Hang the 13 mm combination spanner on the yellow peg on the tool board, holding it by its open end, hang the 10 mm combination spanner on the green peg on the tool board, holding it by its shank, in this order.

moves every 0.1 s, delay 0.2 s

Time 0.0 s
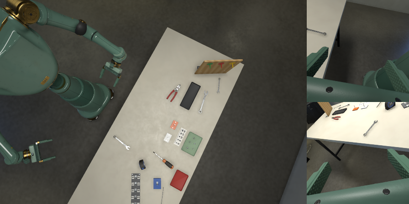C582 R327801214587543523514522404110e246748259 L416791330454545424415503553110e381747407

hold
B501500497
B503501489
L500500500 B505502477
B508503465
B510503454
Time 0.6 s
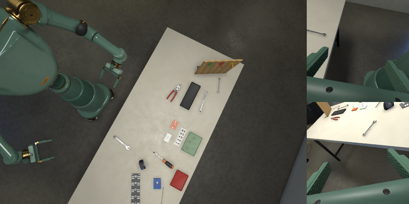C582 R325801213588543521512522403110e246748260 L416791328452545425416503555110e382747405

B513504444
B515505436
B517505429
B518505423
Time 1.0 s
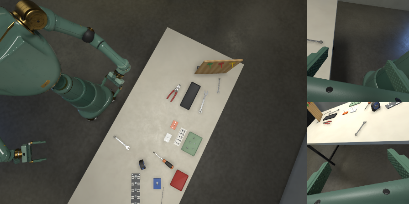C582 R312801210590543509499522403110e240748266 L418791311442545432425503566110e394747394

B518505420
B519506418
B519506419
B518505421
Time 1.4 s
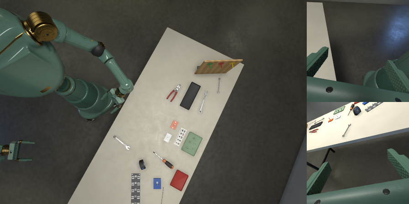C582 R290801209590543488477522405110e233748279 L416791283428545447442503581110e411747371

B517505425
B516505431
B515505438
B513504447
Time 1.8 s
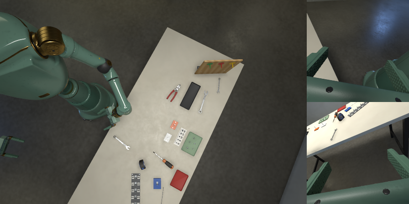C582 R266801214584543467454522414110e228748298 L407791255418545466463503593110e424747337

B510503458
B507502468
B504501481
hold
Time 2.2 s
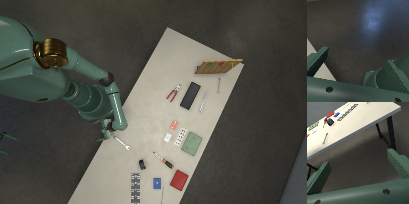C582 R255801218579543456444522420110e228748307 L399791240414545477476503597110e427747320

R500499501
hold
hold
hold
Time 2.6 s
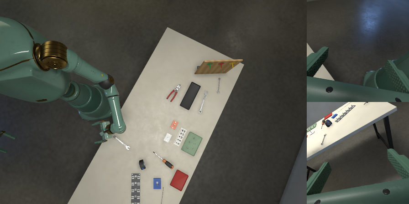C582 R253801219578543455443522421110e227748308 L398791239414545478477503597110e427747318

hold
L503505496500496500460
L506510492500491500460
L509515488499487501460
L511517486498484501477
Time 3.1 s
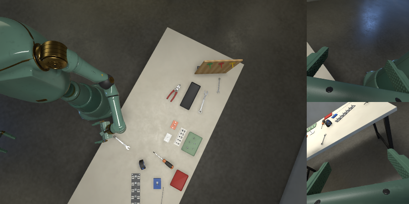C582 R253801219578543455443522421110e227748308 L399793238414545475473503596083e426747318

L513518484497482501500
L513519483497481500500
L513520483496481500500
L514520484496481500500
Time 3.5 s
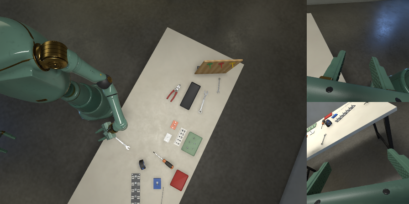C582 R253801219578543455443522421110e227748308 L404800232422543455452505588047e421750319

L514519484495480501500
L514518484496480501500
L515517484496480500500
L515515484497480500500
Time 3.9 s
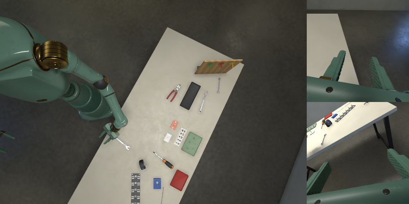C582 R253801219578543455443522421110e227748308 L409807226434539436433509574047e415752319

L515513485498480501500
L516512485499480501500
L517510485500481501500
L516508486500481501500
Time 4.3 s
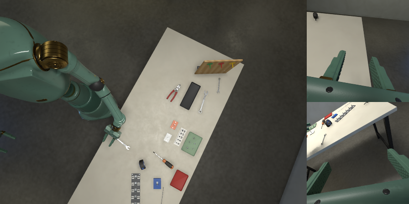C582 R253801219578543455443522421110e227748308 L416814219457535417413510549047e407755316

L516507486501480501500
L516506487501480501500
L517504487502480501500
L517503488502480502500
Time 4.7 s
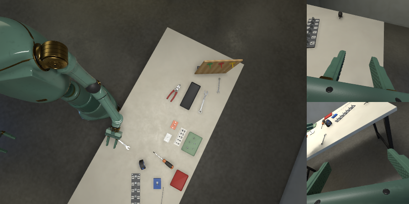C582 R253801219578543455443522421110e227748308 L422817214477534409404508527047e403755313

L517502488502480502500
L516501489503481502500
L516500490504481502500
L517498490504481502500
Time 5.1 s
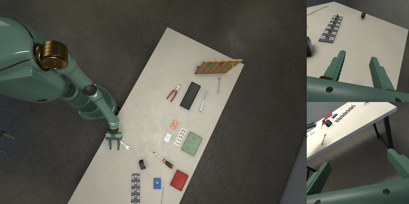C582 R253801219578543455443522421110e227748308 L430819209502536407400505499047e397755309

L517498491504481503500
L518495491504481503500
L517492492503482502500e516498500
L515493496504484502500e523497502
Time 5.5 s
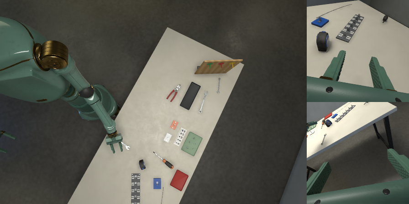C582 R253801219578543455443522421110e227748308 L437819206525542413404502473047e394755306

L514495500506484504500
L514490500506484505500
L514485500507483506500
L514481502508484507500
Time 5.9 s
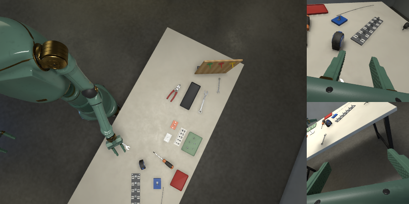C582 R253801219578543455443522421110e227748307 L443816203544550425414499449047e402753305

L513476505509485509500
L512471509510486510500
L510468511510487510500
L509467511510487510500e514494493
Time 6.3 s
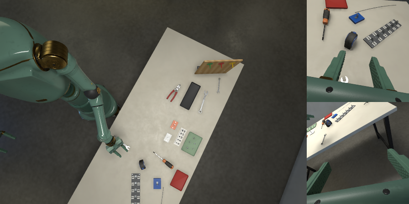C582 R253801219578543455443522421110e227748307 L448809204552561440426497433047e405752304

L508471510509487510500
L506477509508487508500
L506485508506488505500
L505492505504490503500
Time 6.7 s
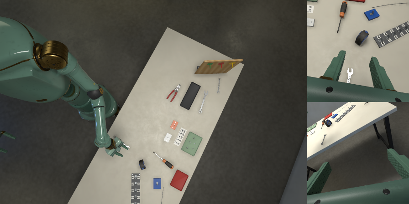C582 R253801219578543455443522421110e227748308 L451795209550577461441497419047e411749301

L503497503503493501500
hold
hold
hold
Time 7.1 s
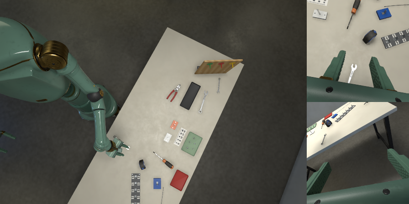C582 R253801219578543455443522421110e227748308 L452792211551581471451500413047e411748298

R500501500 L501501500
R500504500e496502500 L500504500e494506499
R501509500e493506500 L500509500e488513498
R500514501e492511501 L499515500e487519498
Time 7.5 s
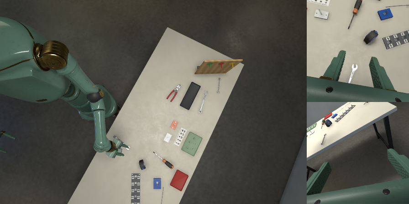C582 R253802219578543455443522421110e227748307 L452793211552581472452500412047e410748297

R500519501e494515500 L500519500500500500500e488522497
R500524501e495518498 L500524500e487524497
R500528500e497520496 L500527500e487524497
R500526500e498520497 L499526500e489523497
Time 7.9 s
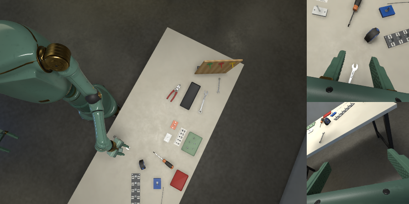C582 R253810219578543455443522421110e224754307 L452801211551581472452500412047e404757296

R500523500e498520499 L499523500e492522498
R500519500e497519500 L500519501e495522499
R500520501e497519500 L500520501e495522498
R500521501e497520499 L500522500e494522498
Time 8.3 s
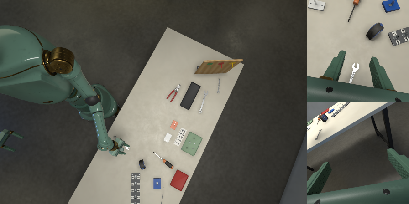C582 R253820219578543455443522421110e223762306 L452811211552581472452500412047e401767295

R500521500e497520500 L500521500e495522498
R500521500e498520499 L500521500e495522498
R500521501e498520500 L500520500e495522498
R500522501e498520499 L500521500e495522498
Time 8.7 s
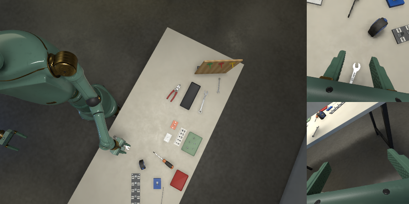C582 R253829219578543455443522421110e222771306 L452820211552581472452500412047e399776294

R500520500e497520499 L500520500e496522498
R500520500e498520499 L500521500e495522498
R500521501e498520499 L500522500e495522498
R500521501e497519500 L500521501e495522498
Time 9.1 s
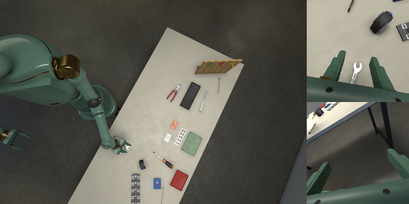C582 R253837219578543455443522421110e222777306 L452828211552581472452500412047e397783294

R500521500e498519499 L500520501e496522498
R500520500e498520499 L500520500e496522498
R500520500e498520499 L500521500e495522498
R500521500e497519499 L500521500e494522497
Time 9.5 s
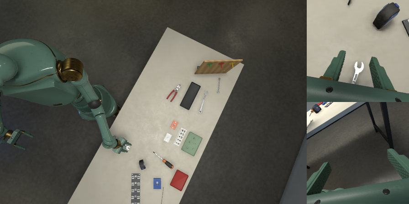C582 R253847219578543455443522421110e221787306 L452838211552581472452500412047e395794293

R500521500e497519499 L500521500e494522497
R500520500e497519500 L500520500e494522497
R500517501e496518501 L499517500e494522497
R500512500e494514502 L500511500e494520497
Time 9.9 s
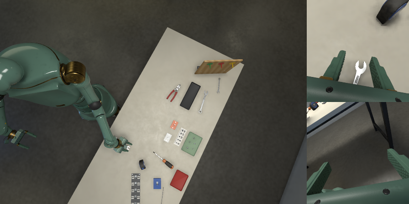C582 R253856219578543455443522421110e220795305 L452847211552581472452500412047e392803291

R500506500e495508501 L500506500e494512497
Re498502500 Le495503497
hold
hold
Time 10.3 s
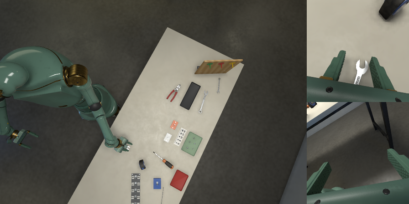C582 R253859219578543455443522421110e218799306 L452850211552581472452500412047e391809290

hold
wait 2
L499501499
L498502497500501501500
L497502496
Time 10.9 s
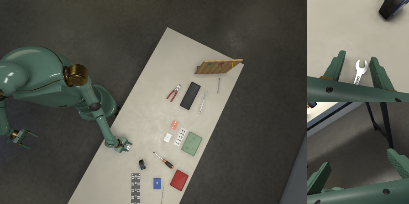C582 R253859219578543455443522421110e218799306 L452850211552581472452500412047e390808290

L497502497
L496503497
L497503497
L497503497
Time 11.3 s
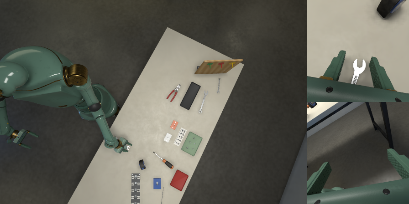C582 R253859219578543455443522421110e218799306 L451851209551581472451500413047e390808289

L498504497500501500500
L498504498
L499504499
L499505500
